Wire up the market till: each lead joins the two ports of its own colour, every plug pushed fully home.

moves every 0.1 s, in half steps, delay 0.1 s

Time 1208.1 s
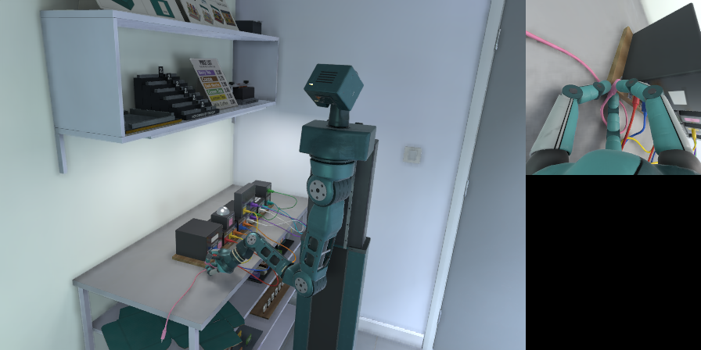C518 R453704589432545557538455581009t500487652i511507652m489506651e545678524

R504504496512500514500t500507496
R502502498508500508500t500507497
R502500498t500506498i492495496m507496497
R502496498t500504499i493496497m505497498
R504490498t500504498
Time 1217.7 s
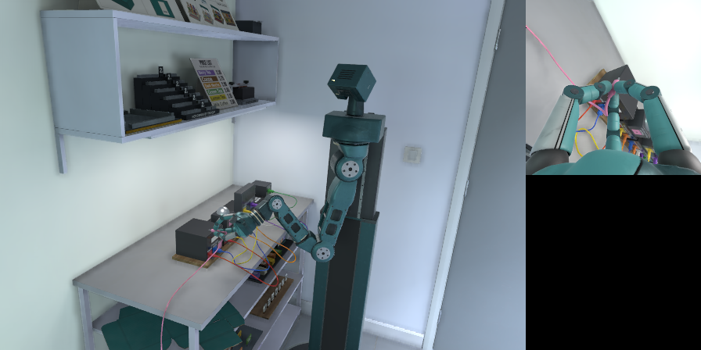C518 R461662581412540527508457590006t500488652i509505651m490506651e561677581

hold
hold
B498500500
B492500500
B481500500
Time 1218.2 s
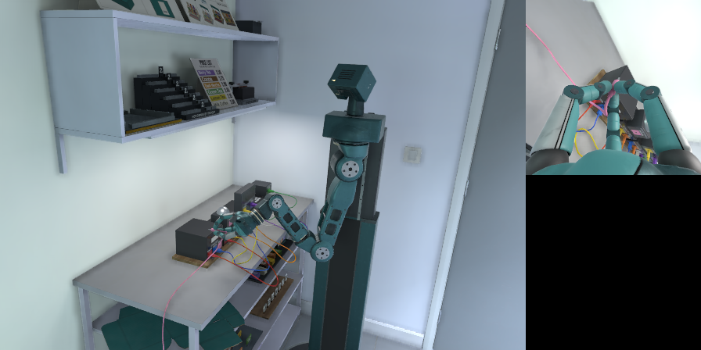C518 R461662581412540527508457590006t500488652i509505651m490506651e561677581

B468500500
R504498508 B457500500
B448500500
B442500500
B438500500
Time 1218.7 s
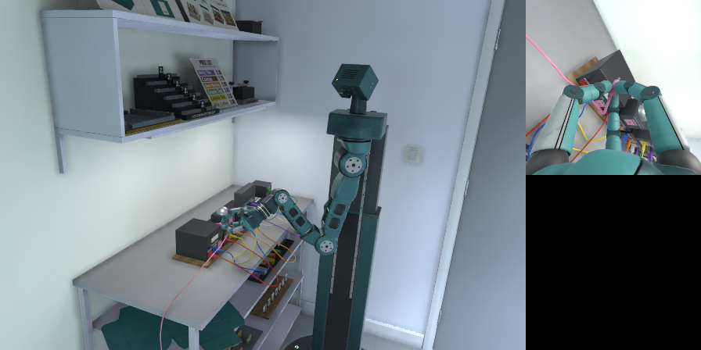C518 R469662598412540527508457590006t500488652i509505651m490506651e569677598

B437500500
B438500500
B442500500
B448500499
B456500499
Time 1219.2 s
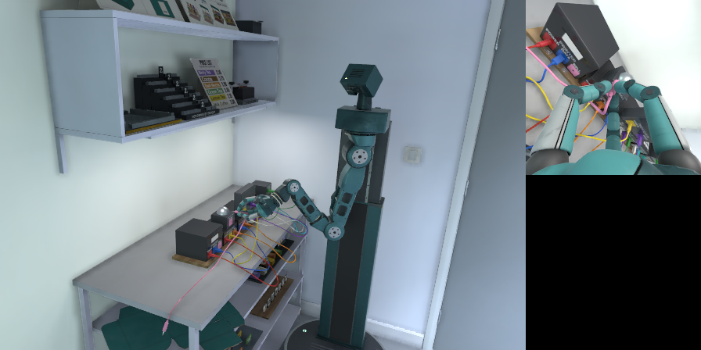C518 R482662630412540527508457590006t500488652i509505651m490506651e582677630

B466500500
B478500500
B490500500
hold
hold
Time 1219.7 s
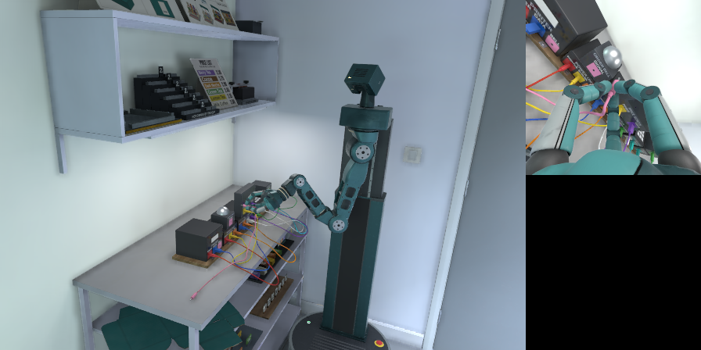C518 R489662645412540527508457590006t500488652i509505651m490506651e588677645

hold
hold
hold
hold
hold
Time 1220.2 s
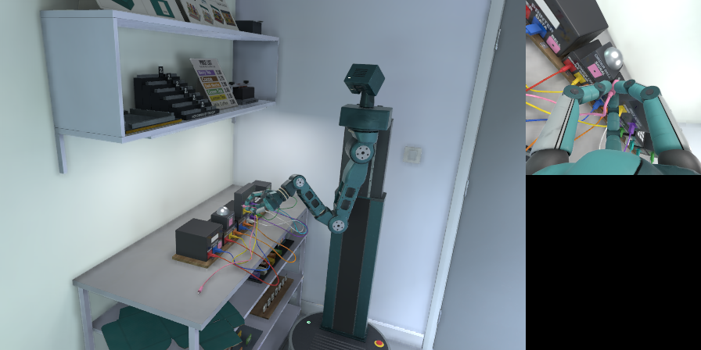C518 R489662645412540527508457590006t500488652i509505651m490506651e588677645

R496528490
R490554484
R486564484
R482562488t500517490i480488486m520488486
R472558496
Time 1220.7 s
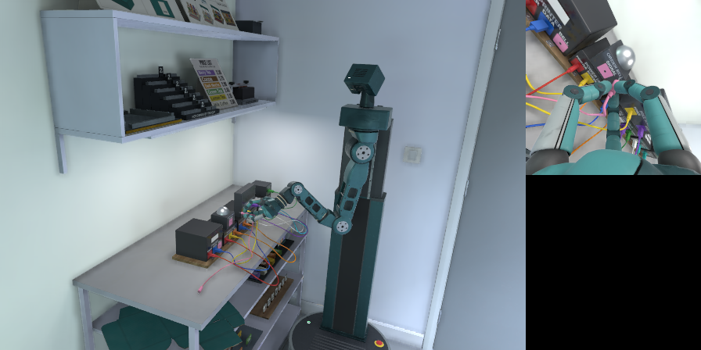C518 R486673641412540527508457590006t500488652i509505651m490506651e594678644

R466552503t500515491i482489487m519489487
R478530506m519489488
R494510504
hold
hold
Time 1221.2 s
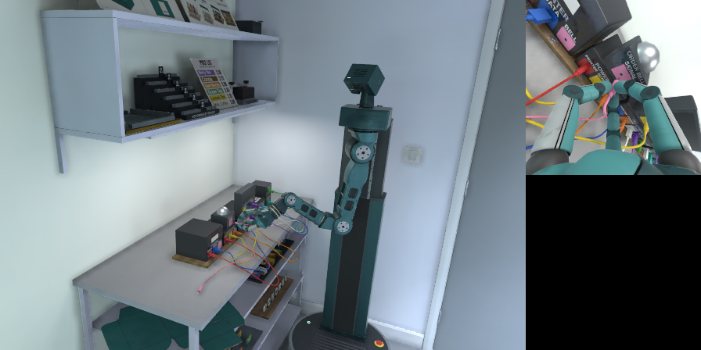C518 R481682642412540527508457590006t500488652i509505651m490506651e593678644

hold
Rt500515492
hold
R496500500504502508500
R490502502508504520500
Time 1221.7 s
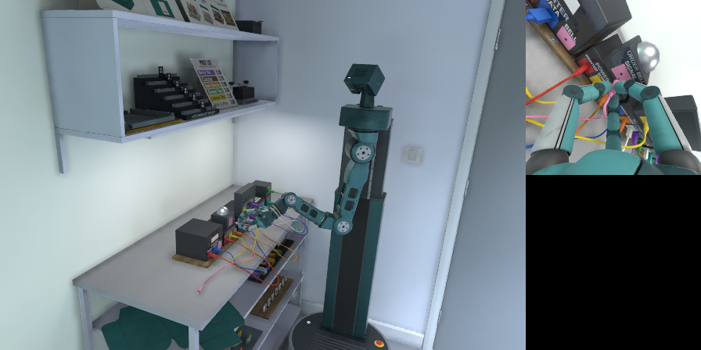C518 R481682642412540527508457590006t500488652i509505651m490506651e593678644

R490504502508502520500
R494502502t500516491i481489487m519489487
R494502504t500515492m519489488
R492504504
R492502500
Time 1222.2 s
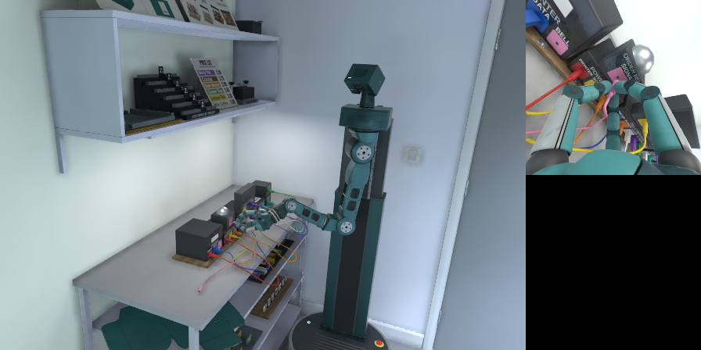C518 R478682643409528530515454588006t500488652i509505651m490506651e596678644

R494496498t500516491m519489487
R494494500t500515492
R494492506m519489488
R496494508t500517490i479488485m521488486
R494500510t500519489i477487483m523487484
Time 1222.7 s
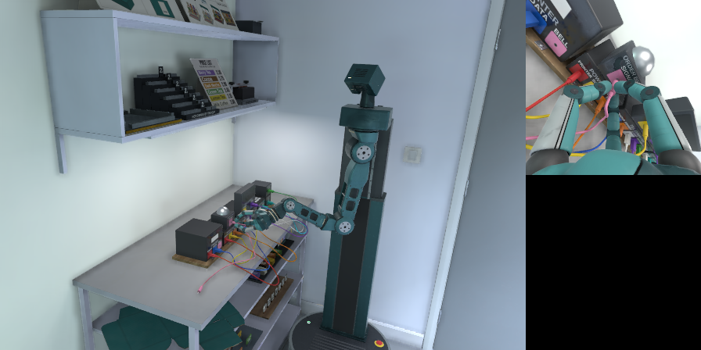C518 R477682643409529530514454588006t500488652i509505651m490506651e595678644

R492504508t500521487i475485480m526485481
R490504504m526485480
R490502502t500521487
R494498502
hold
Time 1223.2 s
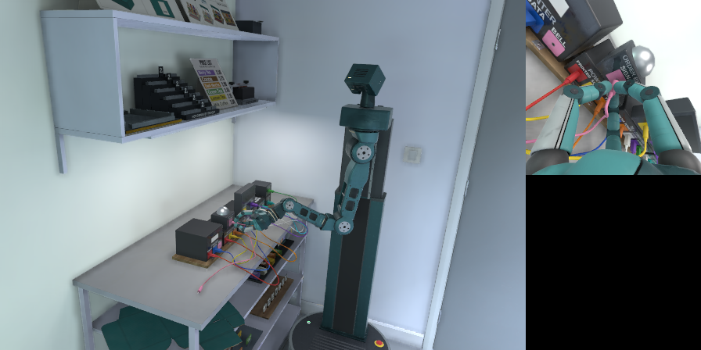C518 R476682643409528530514454588005t500488651i508505651m490506651e594678644

hold
R492498504
R488500506t500523486i473484478m527484478
Rm528484478
hold
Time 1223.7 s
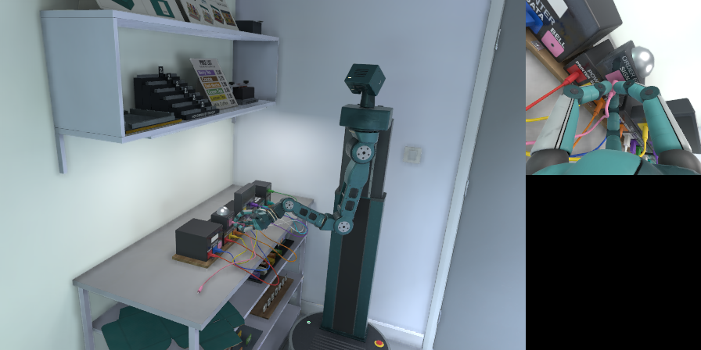C518 R476682643409529530514454588005t500489651i508505651m490506651e594678644

hold
R486498506
R484498506
hold
hold
R480500506t500529480i467481469m534480469
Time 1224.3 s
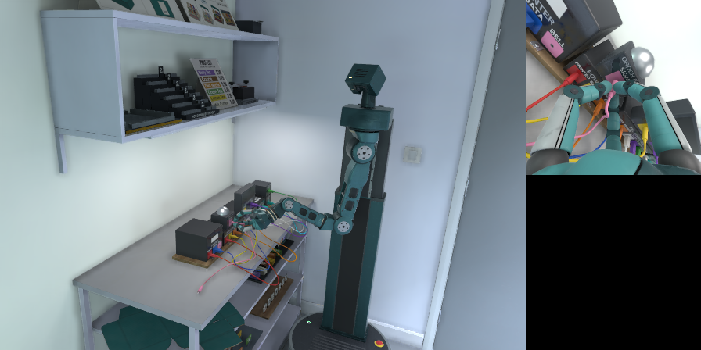C518 R476682643409529530514454588005t500489651i508505651m490506651e593678644

R478500506t500530478i465480466m535480467
R480500506m536479467
hold
hold
R494500504t500527481i468482470m533481471
R500498504t500513492i483490487m518490487
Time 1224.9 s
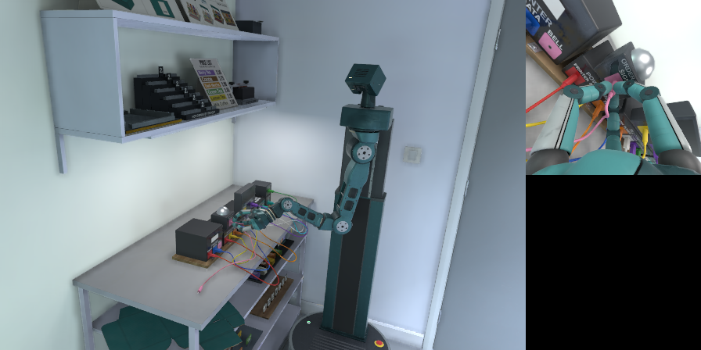C518 R475682644409529530514454588004t500489651i508504650m490506650e592678644

R502498504t500496499i504502499m498501499
R502498502t500490501i512507502m491505502
R506498500t500489501i513507502m489506502
R512500496t500492502
R524500490t500498501i503502501m496502501
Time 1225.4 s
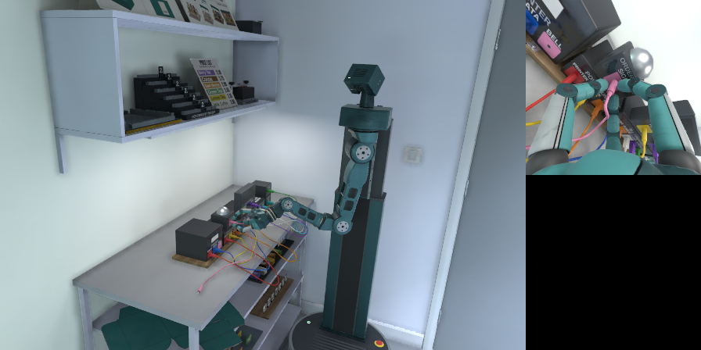C518 R475682644409528530515454588022t500479652i516510652m484509652e593678644

R538498485m500500501
R554492477
R566484473m501499500
R570460473
R562444475
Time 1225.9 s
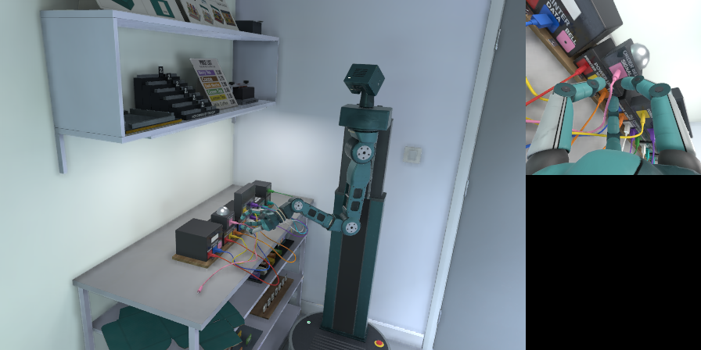C518 R487680639409528530515454588029t500477653i520511653m480511653e604679644

R534460485
R508486496
R498498500
hold
R500494498t500499500m499500500
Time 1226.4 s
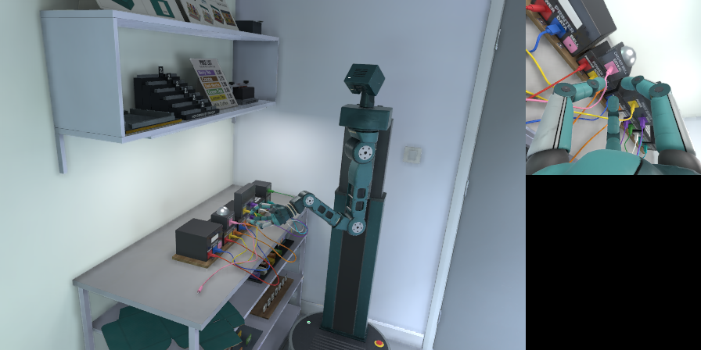C518 R496672636409528530515454588028t500477653i520511653m481511653e608678645

R502466492
R502442486
R500456490
hold
hold
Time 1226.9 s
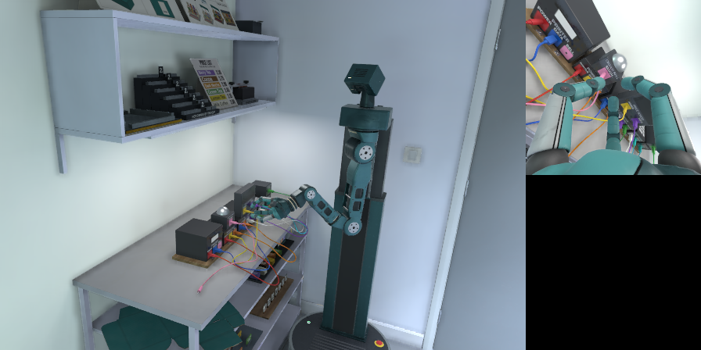C518 R496663634409528530514454588029t500477653i520511653m480512653e602678644

R500500500
B501500500
B507500500
B518500500
B531500500
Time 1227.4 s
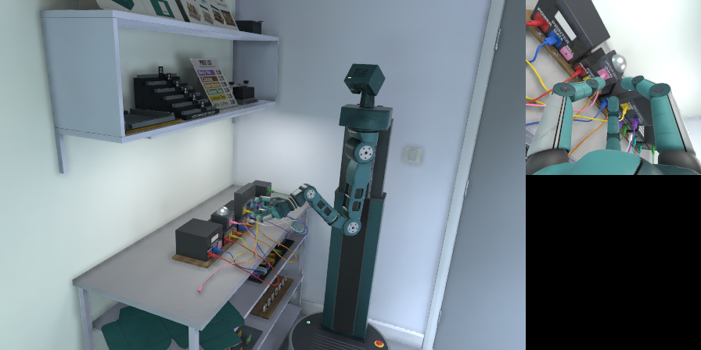C518 R496663633409528530515454588029t500476653i520511653m480512653e601678643

B542500500
B551500500
B558500500
B562500500
B563500500
